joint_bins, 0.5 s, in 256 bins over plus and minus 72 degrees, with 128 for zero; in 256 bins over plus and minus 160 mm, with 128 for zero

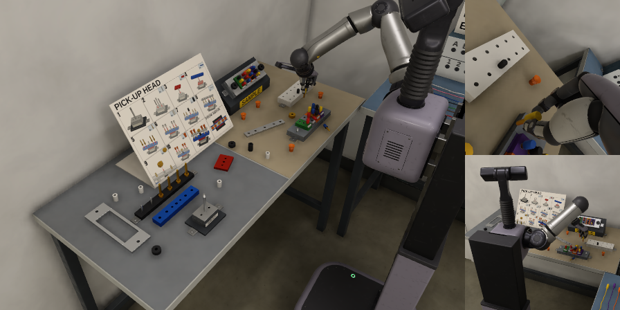R joints 138 40 20 107 92 79 -39, 459 -317 961, 1 0 -100, -9 -100 0, 1, tips 13 30 105, 13 50 106, 6 38 54, -9 35 49. Torso joints 784. Base. Camera -48 1015 1833, 40 -64 -65, -85 -53 0

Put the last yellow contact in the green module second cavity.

122 115 140 144 136 129 155 0 128 128 128 128 128 128 128 128 128 128 128 128 128 128 128 128
